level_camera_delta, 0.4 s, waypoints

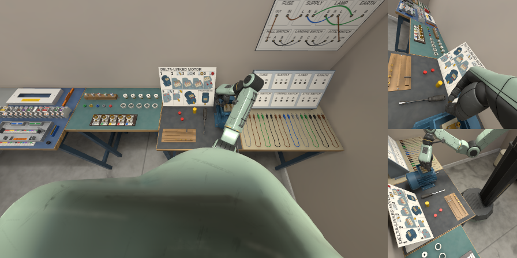R 164 671 551, -1 100 0, -73 -1 69, 0, tips 19 44 149, 22 68 151, 8 54 75, -13 51 68. Base. Camera 914, 0 88 48, 100 0 0

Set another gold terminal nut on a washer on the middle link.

R565510527500492499500t502510497i502489496m500500500r500499501 B500500500
